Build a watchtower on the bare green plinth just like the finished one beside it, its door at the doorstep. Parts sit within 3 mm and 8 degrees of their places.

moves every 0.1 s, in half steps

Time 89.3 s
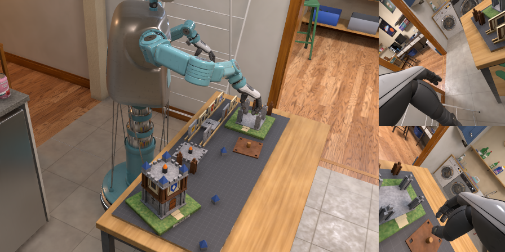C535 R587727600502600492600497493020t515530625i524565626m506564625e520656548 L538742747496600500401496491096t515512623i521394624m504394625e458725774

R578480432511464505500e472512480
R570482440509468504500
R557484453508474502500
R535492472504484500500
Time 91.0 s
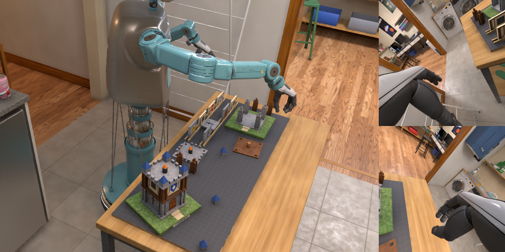C535 R615710584500600500598500519020t515530625i524565626m506564625e524654552 L538742747496600500401496491096t515512623i521394624m504394625e458725774

hold
hold
R500500500
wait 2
B497495494
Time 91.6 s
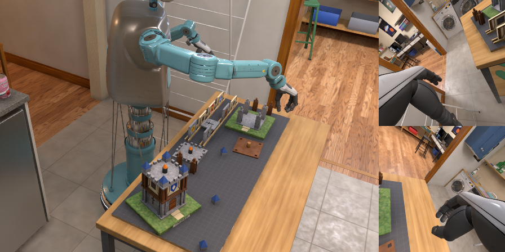C535 R615710584500600500598500519020t515530625i524565626m506564625e525654552 L538742747496600500401496491096t515512623i521394624m504394625e458725774

B492485483
R498500495500500500500 B486475470
B481466459
B476458450
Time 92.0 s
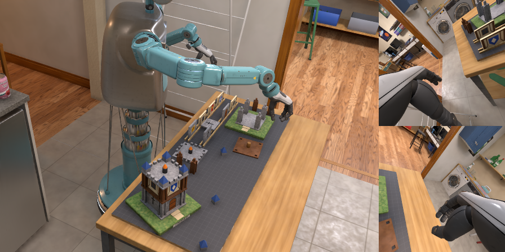C535 R603710560500600499599500511020t515530625i524565626m506564625e510653537 L540742730496600500400496499096t515512623i521394624m504394625e462725763

B472452443
B468448437
B466446434
B466445433
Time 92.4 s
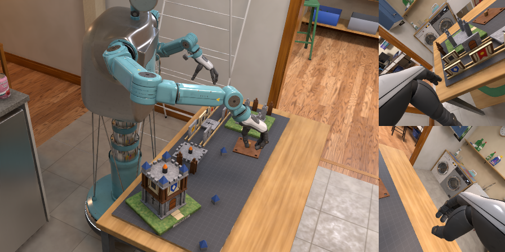C535 R568710511500600500600500492020t515530625i524565626m506564625e472654506 L538742690496600501402496518096t515512623i521394624m504394625e467725737

B467446434
B469449437
B472454443
B476460451
